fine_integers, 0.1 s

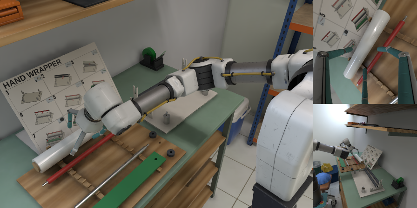R 595 244 936, 54 8 -84, -83 -11 -55, 92, tips 0 -52 199, 45 26 200, -45 26 199. Base. Camera -79 510 1616, 57 -54 -62, -68 -73 1
59465,24352,93598,-19995,17506,-5172,9154,0,-5194,19919,4520,2607,19968,-4542,2611,19936,0,0,0

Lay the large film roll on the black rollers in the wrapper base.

61111,24613,91105,-20001,17510,-5176,9154,0,-5251,19916,4562,2616,19945,-4583,2623,19936,-2,4,0
